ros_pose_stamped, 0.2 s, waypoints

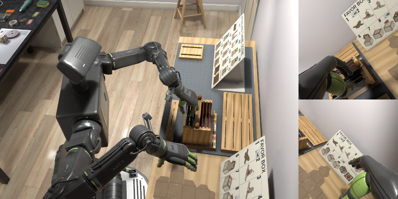R 373 -344 383, 0 0 -100, 100 0 0, 96, tips 15 -12 123, 21 106 124, 4 106 125, -13 107 122, -28 104 102. L 468 11 227, -9 1 -100, -96 26 9, 16, tips 15 -31 125, 24 -62 126, 6 -63 125, -10 -40 66, -21 -39 59. Base. Camera 308 -893 1332, -1 67 -74, 100 -7 -7
right_pose: {position: {x: 0.3733, y: -0.3435, z: 0.3829}, orientation: {x: -0.707, y: -0.707, z: 0.000, w: 0.001}}
right_gripper: {position: 0.0960}
right_thumb: {thumb_x: 0.0149, thumb_y: -0.0121, thumb_z: 0.1231}
right_index: {index_x: 0.0211, index_y: 0.1056, index_z: 0.1242}
right_middle: {middle_x: 0.0039, middle_y: 0.1063, middle_z: 0.1253}
right_ring: {ring_x: -0.0125, ring_y: 0.1067, ring_z: 0.1216}
right_little: {little_x: -0.0282, little_y: 0.1044, little_z: 0.1022}
left_pose: {position: {x: 0.4682, y: 0.0108, z: 0.2267}, orientation: {x: 0.608, y: -0.792, z: -0.032, w: 0.034}}
left_gripper: {position: 0.0163}
left_thumb: {thumb_x: 0.0150, thumb_y: -0.0312, thumb_z: 0.1246}
left_index: {index_x: 0.0236, index_y: -0.0624, index_z: 0.1255}
left_middle: {middle_x: 0.0059, middle_y: -0.0626, middle_z: 0.1250}
left_ring: {ring_x: -0.0098, ring_y: -0.0401, ring_z: 0.0661}
left_little: {little_x: -0.0215, little_y: -0.0389, little_z: 0.0595}
base: {forward: 0.0000, left: 0.0000, turn_left: 0.000}

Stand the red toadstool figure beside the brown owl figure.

right_pose: {position: {x: 0.3739, y: -0.3440, z: 0.3827}, orientation: {x: -0.707, y: -0.707, z: 0.000, w: 0.001}}
right_thumb: {thumb_x: 0.0149, thumb_y: -0.0120, thumb_z: 0.1231}
left_pose: {position: {x: 0.3834, y: 0.0077, z: 0.1763}, orientation: {x: 0.607, y: -0.795, z: -0.014, w: 0.014}}
left_gripper: {position: 0.0167}
left_thumb: {thumb_x: 0.0151, thumb_y: -0.0308, thumb_z: 0.1247}
left_index: {index_x: 0.0236, index_y: -0.0625, index_z: 0.1255}
left_middle: {middle_x: 0.0059, middle_y: -0.0627, middle_z: 0.1250}
left_ring: {ring_x: -0.0098, ring_y: -0.0401, ring_z: 0.0662}
left_little: {little_x: -0.0213, little_y: -0.0389, little_z: 0.0595}
